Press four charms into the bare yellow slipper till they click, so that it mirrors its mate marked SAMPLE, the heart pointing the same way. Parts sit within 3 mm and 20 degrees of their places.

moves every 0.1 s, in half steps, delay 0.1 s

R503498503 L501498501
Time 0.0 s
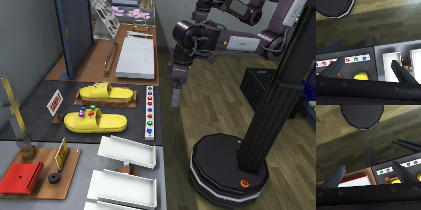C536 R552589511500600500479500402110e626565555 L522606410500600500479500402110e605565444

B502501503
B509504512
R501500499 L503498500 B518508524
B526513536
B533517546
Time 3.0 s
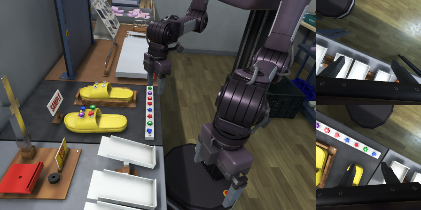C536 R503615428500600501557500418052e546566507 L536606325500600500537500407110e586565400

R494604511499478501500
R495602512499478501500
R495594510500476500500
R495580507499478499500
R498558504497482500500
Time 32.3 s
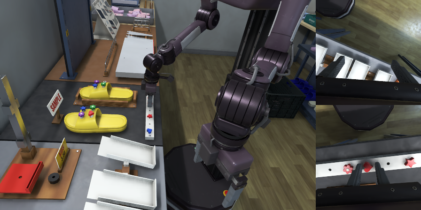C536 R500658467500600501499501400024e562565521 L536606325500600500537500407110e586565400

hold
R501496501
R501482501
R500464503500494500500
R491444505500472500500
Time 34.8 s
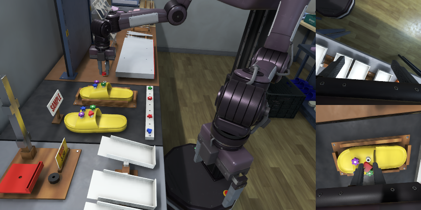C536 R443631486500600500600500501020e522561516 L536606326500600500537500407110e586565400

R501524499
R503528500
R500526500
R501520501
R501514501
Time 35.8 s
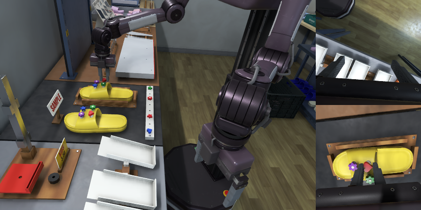C536 R443641486500600500600500501021e519559518 L536606325500600500537500407110e586565400

R501522501
R501524501
hold
hold
hold
R501512501
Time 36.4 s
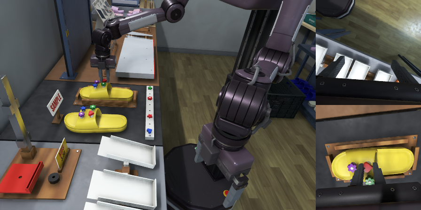C536 R443641486500600501600500501021e518559518 L536606325500600500537500407110e586565399

R501502501499500501510
hold
hold
hold
hold
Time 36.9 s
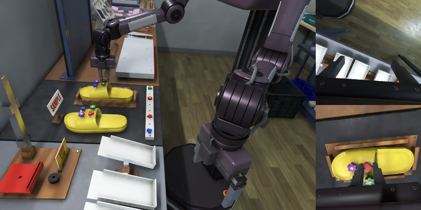C536 R443641486500600501600500501021e519560519 L536606325500600500537500407110e586565399

hold
R501494501
R503480503
R506464503
R515446508
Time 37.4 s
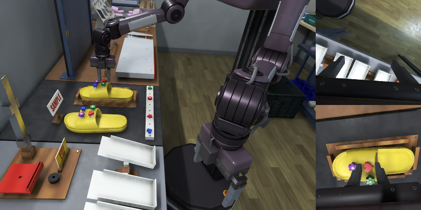C536 R442640486500600500600500501031e520560519 L536606325500600500537500407110e586565400

R523440517
R519460518e529510485
Re518506484
Re514504485
Re513504488
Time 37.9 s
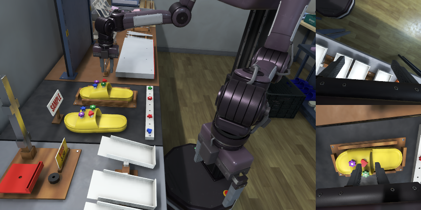C536 R446629489500600500600500501031e528563516 L536606326500600500537500407110e586565400

hold
Re509502492
hold
R508496506500500500540e513502491
R530476530500500500540
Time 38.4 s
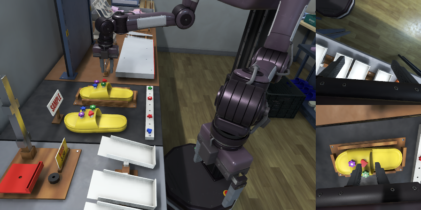C536 R446630489500600500600500501031e532564513 L536606325500600500537500407110e586565400

R560458551500500500540
R573454563501500501540
R574458568500500500540
R569464562500500500540
R560468554501500499540
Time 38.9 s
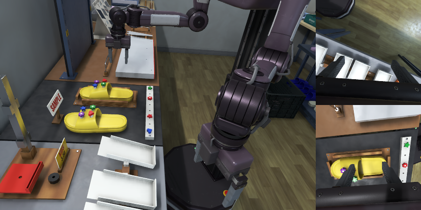C536 R460620501499600500600501501070e550566514 L536606326500600500537500407110e586565400

R543474539
R528480526
R516490515
hold
hold
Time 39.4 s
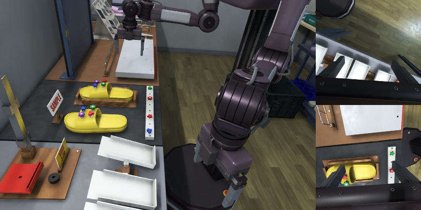C536 R471614511500600500600500501110e560566512 L536606325500600500537500407110e586565400

hold
hold
hold
hold
hold
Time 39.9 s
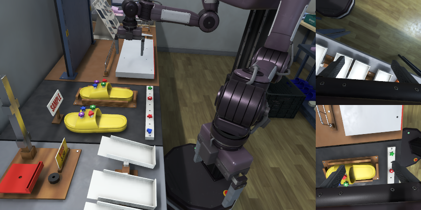C536 R471614511500600501600500501110e560566512 L536606325500600500537500407110e586565400

hold
hold
hold
hold
hold
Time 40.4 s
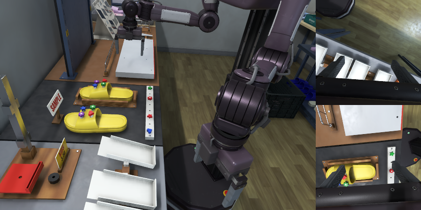C536 R471614511500600501600500501110e560566512 L536606325500600500537500407110e586565400

done
